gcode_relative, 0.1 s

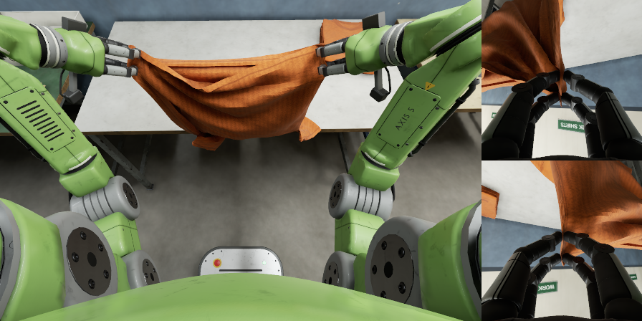R 518 -191 444, 66 35 -66, -47 88 -1, 0, tips 18 -5 148, 18 10 148, -18 7 148, -18 -8 148. L 517 246 441, 66 -36 -66, 47 88 0, 0, tips 19 8 148, 18 -8 149, -18 -10 148, -18 6 148. Base. Head 0 63. Camera 95 0 778, 45 0 -89, 0 -100 0

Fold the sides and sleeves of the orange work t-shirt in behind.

T1 G91 G1 X6.5 Y-3.1 Z6.9 A0.3 B-0.4 C0.5 S0.0
T2 G91 G1 X5.6 Y0.4 Z7.8 A-0.3 B-0.4 C0.0 S0.0
